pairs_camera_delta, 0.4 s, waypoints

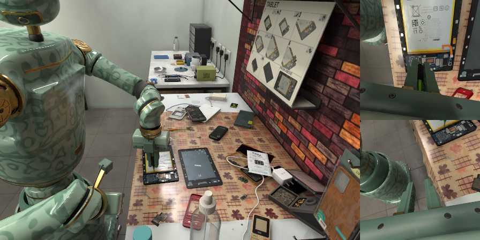R -190 222 609, 1 31 95, 100 4 -2, 20. L -90 146 761, 0 87 49, 99 6 -11, 10. Base. Camera 553, 1 -88 -48

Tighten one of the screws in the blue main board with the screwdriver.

R: position x=+1 y=+0 z=+0 rotation rx=-0.2 ry=+0.3 rz=-0.2 | L: position x=+0 y=+2 z=+2 rotation rx=-0.1 ry=+0.8 rz=+0.5 grip=-10 | base forward=+0 left=+0 turn_left=+0.0
